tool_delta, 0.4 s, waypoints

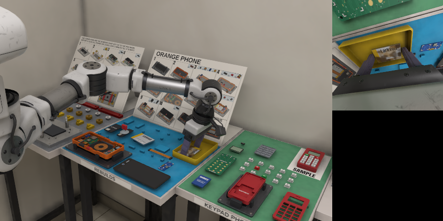R 102 532 939, -20 97 15, -60 0 -80, 78. Base. Camera 550, 1 39 92, 100 -3 0

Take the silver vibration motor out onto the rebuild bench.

R491501468
